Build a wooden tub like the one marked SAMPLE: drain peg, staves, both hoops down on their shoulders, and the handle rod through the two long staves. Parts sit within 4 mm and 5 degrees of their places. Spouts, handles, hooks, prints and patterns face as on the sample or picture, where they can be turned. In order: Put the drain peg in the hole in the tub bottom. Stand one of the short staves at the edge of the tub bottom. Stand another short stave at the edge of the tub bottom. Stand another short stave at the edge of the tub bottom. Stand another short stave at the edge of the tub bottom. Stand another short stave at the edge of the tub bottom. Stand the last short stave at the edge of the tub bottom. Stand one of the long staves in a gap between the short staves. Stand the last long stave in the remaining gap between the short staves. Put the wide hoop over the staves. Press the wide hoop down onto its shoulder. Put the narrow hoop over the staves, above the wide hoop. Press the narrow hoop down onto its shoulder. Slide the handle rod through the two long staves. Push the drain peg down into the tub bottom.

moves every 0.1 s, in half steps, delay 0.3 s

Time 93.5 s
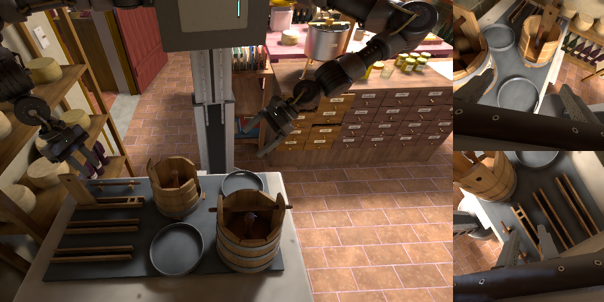C545 R395639376539592490475500403031e341543430 L519632397426564478472500596110e625558428

R444512509500476483500
R460506506498482487500
R480502503498490493500
hold
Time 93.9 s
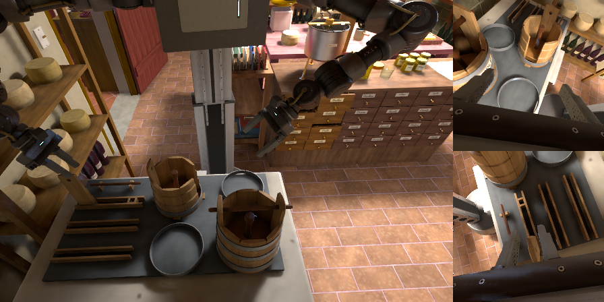C545 R381641378552585497494500400031e340544432 L519632397426564478472500596110e625558428

hold
hold
hold
R500518500501500501500
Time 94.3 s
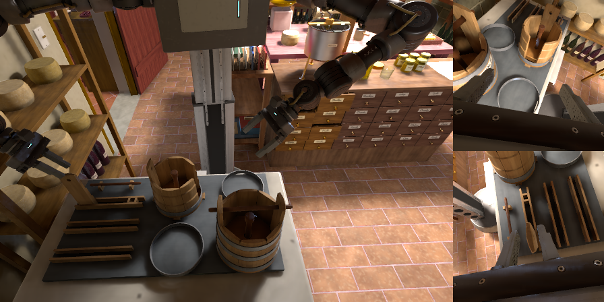C545 R376642379558582501503499400031e341545430 L519632397426564478472500596110e625558428

R500534500
R501542501
R501536499e510510479
R500522500
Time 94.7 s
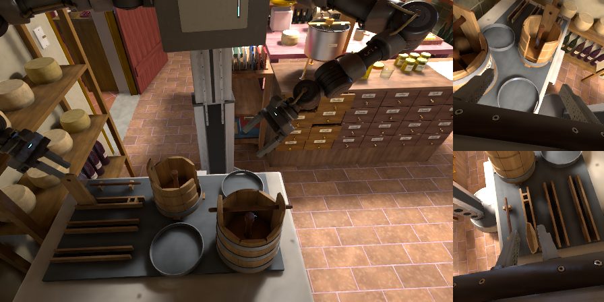C545 R376644379557582501503500400031e341546429 L519632397426564478472500596110e624558428

hold
hold
R500500500500500500469
R500500500
